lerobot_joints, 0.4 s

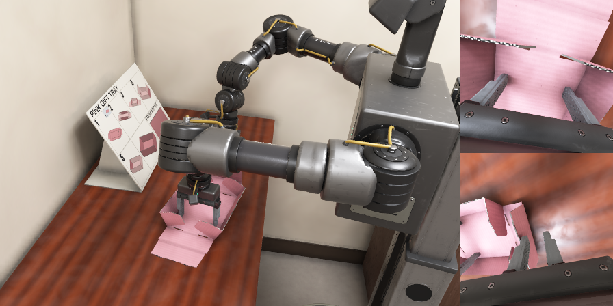R joints 96 29 -113 105 -58 2 -13, 503 -162 70, 1 20 -98, -2 -98 -20, 25. L joints 89 7 -113 91 -67 -1 83, 497 65 14, 0 0 -100, 100 -2 0, 97. Torso joints 725. Base. Camera 166 918 830, 23 -81 -54, -95 -31 6
{"right_j1.pos": 95.9, "right_j2.pos": 28.8, "right_j3.pos": -113.4, "right_j4.pos": 105.1, "right_j5.pos": -58.0, "right_j6.pos": 2.4, "right_j7.pos": -13.5, "right_grip.pos": 23, "left_j1.pos": 88.9, "left_j2.pos": 6.6, "left_j3.pos": -113.0, "left_j4.pos": 90.7, "left_j5.pos": -66.9, "left_j6.pos": -1.4, "left_j7.pos": 83.1, "left_grip.pos": 88, "t1.pos": 725.3, "forward.pos": 0.0, "left.pos": 0.0, "turn_left.pos": 0.0}

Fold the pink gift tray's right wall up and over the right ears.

{"right_j1.pos": 98.9, "right_j2.pos": 22.4, "right_j3.pos": -114.0, "right_j4.pos": 104.1, "right_j5.pos": -63.2, "right_j6.pos": 3.8, "right_j7.pos": -8.0, "right_grip.pos": 33, "left_j1.pos": 88.2, "left_j2.pos": 6.2, "left_j3.pos": -113.4, "left_j4.pos": 90.0, "left_j5.pos": -66.6, "left_j6.pos": -1.5, "left_j7.pos": 82.7, "left_grip.pos": 88, "t1.pos": 725.5, "forward.pos": -0.1, "left.pos": 0.0, "turn_left.pos": 0.0}
